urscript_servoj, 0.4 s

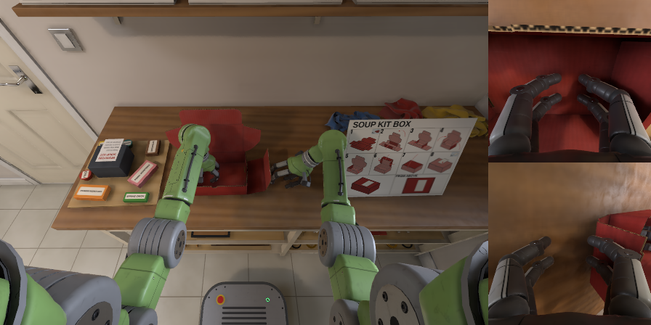R joints 9 -7 62 39 74 -123 -55, 516 -141 33, -1 52 -86, -2 86 52, 55, tips 19 -35 147, 18 36 146, -18 35 147, -18 -35 147. L joints -6 -7 68 35 36 -112 -46, 541 150 18, 7 1 -100, -2 100 1, 25, tips 18 21 146, 18 -20 146, -18 -21 147, -18 21 147. Torso joints 768. Base. Head 0 55. Camera 100 -1 745, 57 0 -82, 0 -100 0
servoj([0.1640, -0.1202, 1.0785, 0.6883, 1.2828, -2.1424, -0.9529]) # right
rq_move(144) # right
set_thumb([0.019, -0.035, 0.147]) # right
set_index([0.018, 0.036, 0.146]) # right
set_middle([-0.018, 0.035, 0.147]) # right
set_ring([-0.018, -0.035, 0.147]) # right
servoj([-0.1079, -0.1309, 1.1804, 0.6164, 0.6261, -1.9573, -0.7998]) # left
rq_move(204) # left
set_thumb([0.018, 0.021, 0.146]) # left
set_index([0.018, -0.020, 0.146]) # left
set_middle([-0.018, -0.021, 0.147]) # left
set_ring([-0.018, 0.021, 0.147]) # left
set_torso([0.768])
set_base([0.000, 0.000, 0.0000])
set_head([0.0001, 0.9608])

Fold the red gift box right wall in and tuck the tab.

servoj([0.1564, -0.1148, 1.0661, 0.6745, 1.3351, -2.1171, -0.9625]) # right
rq_move(143) # right
set_thumb([0.019, -0.036, 0.147]) # right
set_index([0.018, 0.036, 0.147]) # right
set_middle([-0.018, 0.036, 0.147]) # right
set_ring([-0.018, -0.036, 0.147]) # right
servoj([-0.1048, -0.1367, 1.1508, 0.6261, 0.6120, -1.9108, -0.8268]) # left
rq_move(156) # left
set_thumb([0.017, 0.029, 0.149]) # left
set_index([0.018, -0.036, 0.150]) # left
set_torso([0.767])
set_base([0.000, 0.000, 0.0002])
